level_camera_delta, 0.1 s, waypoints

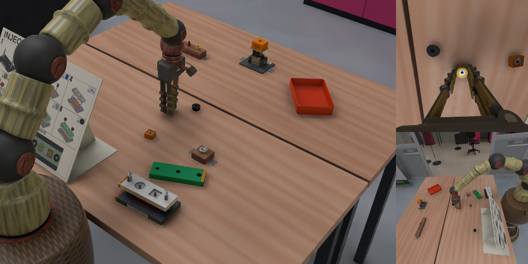R -37 1070 1546, 0 100 -1, -53 -1 -85, 28. Base. Camera 1100, 3 61 80, 100 -5 0

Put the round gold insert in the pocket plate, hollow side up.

R500491500500500500472 B501501500
